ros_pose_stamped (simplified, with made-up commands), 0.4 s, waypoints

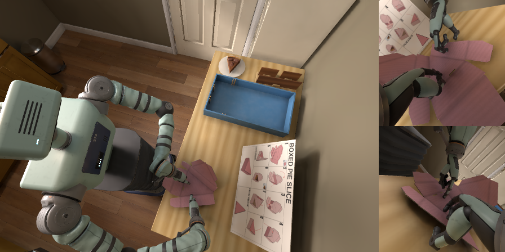R 462 -181 14, -13 10 -99, -12 99 12, 25, tips 12 14 91, 13 65 92, 5 37 63. L 386 -60 15, -14 2 -99, -97 20 14, 0, tips 27 -66 79, 26 -95 101, 4 -34 54. Base. Camera 505 -107 971, -10 33 -94, 99 11 -6
right_pose: {position: {x: 0.4617, y: -0.1809, z: 0.0139}, orientation: {x: 0.062, y: -0.995, z: -0.054, w: 0.062}}
right_gripper: {position: 0.0248}
right_thumb: {thumb_x: 0.0122, thumb_y: 0.0136, thumb_z: 0.0908}
right_index: {index_x: 0.0132, index_y: 0.0654, index_z: 0.0916}
right_middle: {middle_x: 0.0051, middle_y: 0.0367, middle_z: 0.0625}
left_pose: {position: {x: 0.3863, y: -0.0605, z: 0.0148}, orientation: {x: 0.632, y: -0.772, z: -0.050, w: 0.047}}
left_gripper: {position: 0.0000}
left_thumb: {thumb_x: 0.0275, thumb_y: -0.0656, thumb_z: 0.0794}
left_index: {index_x: 0.0256, index_y: -0.0950, index_z: 0.1010}
left_middle: {middle_x: 0.0043, middle_y: -0.0337, middle_z: 0.0538}
base: {forward: 0.0000, left: 0.0000, turn_left: 0.000}

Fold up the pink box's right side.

right_pose: {position: {x: 0.4630, y: -0.1809, z: 0.0117}, orientation: {x: 0.060, y: -0.995, z: -0.050, w: 0.063}}
right_gripper: {position: 0.0247}
right_thumb: {thumb_x: 0.0125, thumb_y: 0.0132, thumb_z: 0.0907}
right_index: {index_x: 0.0128, index_y: 0.0655, index_z: 0.0916}
right_middle: {middle_x: 0.0051, middle_y: 0.0367, middle_z: 0.0628}
left_pose: {position: {x: 0.3857, y: -0.0591, z: 0.0073}, orientation: {x: 0.632, y: -0.770, z: -0.068, w: 0.056}}
left_thumb: {thumb_x: 0.0278, thumb_y: -0.0655, thumb_z: 0.0800}
left_index: {index_x: 0.0225, index_y: -0.0848, index_z: 0.1041}
left_middle: {middle_x: 0.0042, middle_y: -0.0336, middle_z: 0.0545}
